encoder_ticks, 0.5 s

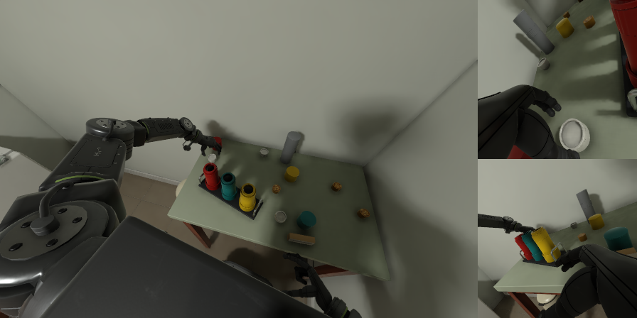R joints -50 14 4 124 94 -55 -21, 198 -87 102, -17 92 -34, 98 18 0, 77, tips 13 -6 105, 20 84 105, 5 84 105, -8 34 55, -18 32 50. L joints 69 53 -104 58 141 -41 -83, 551 364 56, 0 0 -100, -56 83 0, 59, tips 13 -3 104, 20 -75 105, 5 -75 105, -8 -34 55, -18 -33 50. Torso joints 872. Base. Head 23 52. Camera 121 31 676, 57 24 -78, 39 -92 0
1475,2207,2097,3461,3121,1428,1808,77,13,-6,105,20,84,105,5,84,105,-8,34,55,-18,32,50,2828,2655,865,2705,3657,1576,1105,59,13,-3,104,20,-75,105,5,-75,105,-8,-34,55,-18,-33,50,872,0,0,2048,2309,2635

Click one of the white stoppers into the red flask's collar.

1476,2207,2097,3461,3121,1428,1808,77,13,-6,104,20,84,105,5,84,105,-8,34,54,-18,32,50,2773,2615,899,2633,3679,1570,1055,46,13,-11,104,20,-68,105,5,-68,105,-8,-34,55,-18,-33,50,872,0,0,2048,2309,2635
